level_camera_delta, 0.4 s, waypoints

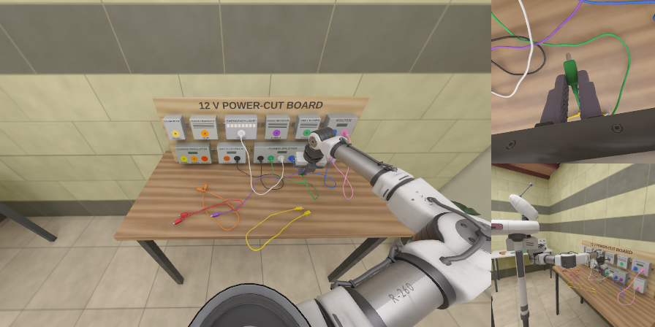R 251 498 525, 1 95 30, 100 1 -6, 13. Base. Camera 1437, 0 65 76, 100 0 0

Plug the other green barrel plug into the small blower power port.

R543419594528494499487
